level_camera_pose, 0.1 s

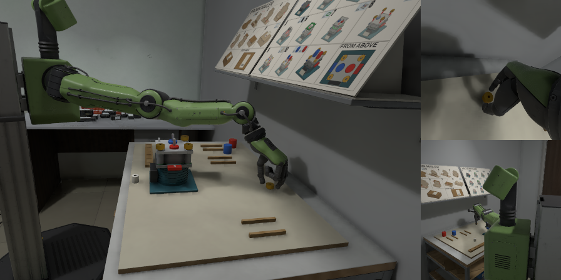R 204 340 701, 0 100 0, 84 0 -54, 19, tips 15 23 124, 15 71 126, 6 43 74, -10 40 66. Base. Camera 1193, 2 30 95, 100 -7 0
R551585425500600500584500446019t500500500i500500500m500500500r500500500 B500500500

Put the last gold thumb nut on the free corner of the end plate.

R551586425500600500584500445019t500499500
